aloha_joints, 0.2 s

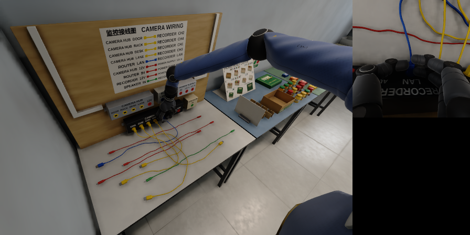R joints 84 37 -116 73 -52 4 44, 899 -339 59, 10 9 -99, 10 99 10, 6, tips 0 -16 159, 15 8 159, -15 15 160. Torso joints 884. Base. Camera 288 185 822, 51 -53 -68, -68 -73 6
[1.472, 0.652, -2.030, 1.278, -0.913, 0.072, 0.772, 0.04, 0.000, -0.016, 0.159, 0.015, 0.008, 0.159, -0.015, 0.015, 0.160, 0.884, 0.000, 0.000, 0.000]

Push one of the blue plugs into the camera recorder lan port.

[1.470, 0.641, -2.029, 1.252, -0.915, 0.084, 0.765, 0.00, 0.000, 0.003, 0.146, 0.015, -0.006, 0.151, -0.015, -0.001, 0.151, 0.884, 0.000, 0.000, 0.000]
